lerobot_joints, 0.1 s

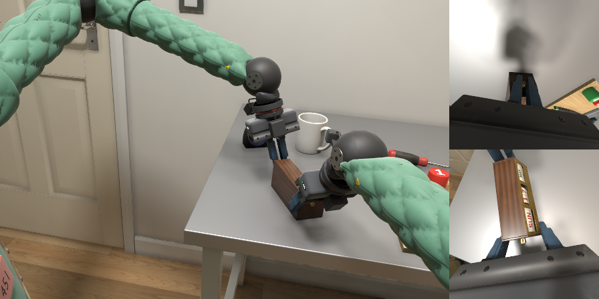R joints 88 36 -87 113 -91 57 -1, 707 70 34, 12 57 -82, 98 -20 0, 60. L joints 121 52 -124 115 -75 55 -49, 733 211 49, 17 -30 -94, 95 -19 24, 9. Torso joints 454. Camera 203 -454 495, 44 78 -44, 88 -47 5
{"right_j1.pos": 87.9, "right_j2.pos": 35.8, "right_j3.pos": -86.7, "right_j4.pos": 113.5, "right_j5.pos": -90.7, "right_j6.pos": 57.0, "right_j7.pos": -1.1, "right_grip.pos": 54, "left_j1.pos": 121.5, "left_j2.pos": 52.4, "left_j3.pos": -123.9, "left_j4.pos": 115.4, "left_j5.pos": -74.7, "left_j6.pos": 54.6, "left_j7.pos": -48.5, "left_grip.pos": 9, "t1.pos": 453.7}

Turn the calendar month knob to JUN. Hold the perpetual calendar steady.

{"right_j1.pos": 88.1, "right_j2.pos": 35.7, "right_j3.pos": -86.8, "right_j4.pos": 113.4, "right_j5.pos": -90.6, "right_j6.pos": 57.2, "right_j7.pos": -0.7, "right_grip.pos": 45, "left_j1.pos": 121.5, "left_j2.pos": 55.3, "left_j3.pos": -124.2, "left_j4.pos": 120.0, "left_j5.pos": -86.9, "left_j6.pos": 47.9, "left_j7.pos": -42.8, "left_grip.pos": 0, "t1.pos": 453.4}
